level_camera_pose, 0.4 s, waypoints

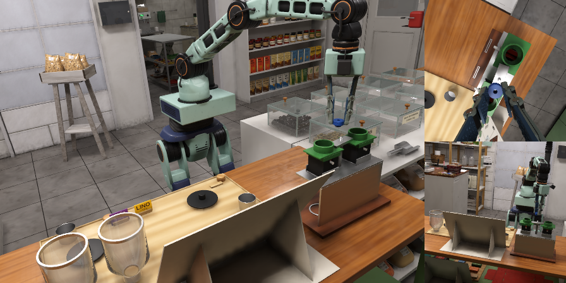R 333 339 877, -1 100 -1, 94 1 -33, 27. Base. Camera 647, -3 41 91, 100 8 0
R583585469499600499594501467027 B500500500

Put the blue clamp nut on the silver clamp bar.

R586591468499600499597501476000
